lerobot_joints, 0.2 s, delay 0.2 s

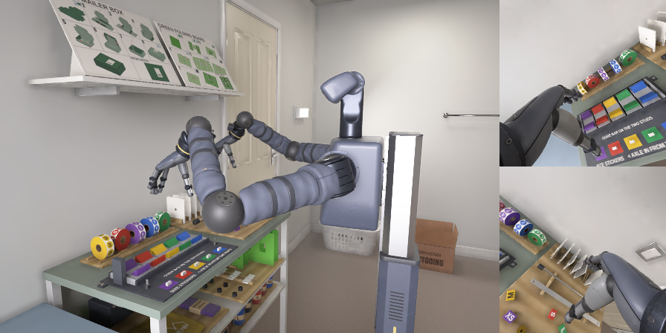R joints 86 36 -59 97 -121 97 -130, 605 -162 268, 0 0 -100, 100 0 0, 96, tips 15 -12 123, 21 106 124, 4 106 125, -13 107 122, -28 104 102. L joints 73 55 -43 111 63 -98 42, 544 281 253, 0 0 -100, -100 0 0, 96, tips 15 12 123, 21 -106 124, 4 -106 125, -13 -107 122, -28 -104 102. Torso joints 681. Base. Camera -63 1124 492, 38 -91 -16, -92 -38 0
{"right_j1.pos": 86.3, "right_j2.pos": 35.6, "right_j3.pos": -59.1, "right_j4.pos": 97.0, "right_j5.pos": -121.5, "right_j6.pos": 97.3, "right_j7.pos": -129.6, "right_grip.pos": 100, "right_thumb_x.pos": 15.0, "right_thumb_y.pos": -12.0, "right_thumb_z.pos": 123.1, "right_index_x.pos": 21.1, "right_index_y.pos": 105.6, "right_index_z.pos": 124.2, "right_middle_x.pos": 4.0, "right_middle_y.pos": 106.3, "right_middle_z.pos": 125.3, "right_ring_x.pos": -12.5, "right_ring_y.pos": 106.7, "right_ring_z.pos": 121.6, "right_little_x.pos": -28.1, "right_little_y.pos": 104.3, "right_little_z.pos": 102.2, "left_j1.pos": 72.7, "left_j2.pos": 55.3, "left_j3.pos": -43.3, "left_j4.pos": 111.1, "left_j5.pos": 63.4, "left_j6.pos": -97.9, "left_j7.pos": 41.8, "left_grip.pos": 100, "left_thumb_x.pos": 15.1, "left_thumb_y.pos": 12.0, "left_thumb_z.pos": 123.1, "left_index_x.pos": 21.1, "left_index_y.pos": -105.7, "left_index_z.pos": 124.2, "left_middle_x.pos": 4.0, "left_middle_y.pos": -106.2, "left_middle_z.pos": 125.3, "left_ring_x.pos": -12.5, "left_ring_y.pos": -106.9, "left_ring_z.pos": 121.5, "left_little_x.pos": -28.1, "left_little_y.pos": -104.4, "left_little_z.pos": 102.2, "t1.pos": 681.2, "forward.pos": 0.0, "left.pos": 0.0, "turn_left.pos": 0.0}

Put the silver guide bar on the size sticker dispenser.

{"right_j1.pos": 86.4, "right_j2.pos": 36.0, "right_j3.pos": -58.9, "right_j4.pos": 98.1, "right_j5.pos": -121.3, "right_j6.pos": 97.8, "right_j7.pos": -129.1, "right_grip.pos": 100, "right_thumb_x.pos": 14.9, "right_thumb_y.pos": -12.0, "right_thumb_z.pos": 123.1, "right_index_x.pos": 21.1, "right_index_y.pos": 105.6, "right_index_z.pos": 124.3, "right_middle_x.pos": 3.9, "right_middle_y.pos": 106.3, "right_middle_z.pos": 125.3, "right_ring_x.pos": -12.6, "right_ring_y.pos": 106.7, "right_ring_z.pos": 121.6, "right_little_x.pos": -28.2, "right_little_y.pos": 104.3, "right_little_z.pos": 102.2, "left_j1.pos": 72.8, "left_j2.pos": 55.8, "left_j3.pos": -42.9, "left_j4.pos": 112.1, "left_j5.pos": 63.8, "left_j6.pos": -98.2, "left_j7.pos": 42.3, "left_grip.pos": 100, "left_thumb_x.pos": 15.1, "left_thumb_y.pos": 12.0, "left_thumb_z.pos": 123.1, "left_index_x.pos": 21.1, "left_index_y.pos": -105.7, "left_index_z.pos": 124.2, "left_middle_x.pos": 4.0, "left_middle_y.pos": -106.2, "left_middle_z.pos": 125.3, "left_ring_x.pos": -12.5, "left_ring_y.pos": -106.9, "left_ring_z.pos": 121.5, "left_little_x.pos": -28.1, "left_little_y.pos": -104.4, "left_little_z.pos": 102.2, "t1.pos": 681.2, "forward.pos": 51.4, "left.pos": 0.0, "turn_left.pos": 0.0}
